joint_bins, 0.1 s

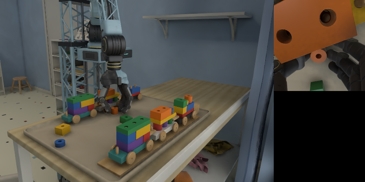R joints 47 41 8 115 -12 25 -91, 512 -376 36, 0 1 -100, 48 88 1, 30, tips 0 -29 175, 30 33 178, 0 24 178, -30 32 178. Torso joints 485. Base. Camera 1096 -1063 357, -54 80 -26, 82 57 2

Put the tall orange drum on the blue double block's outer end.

128 128 128 128 128 128 128 23 128 129 129 128 128 128 128 126 128 128 128 128 128 128 128 128
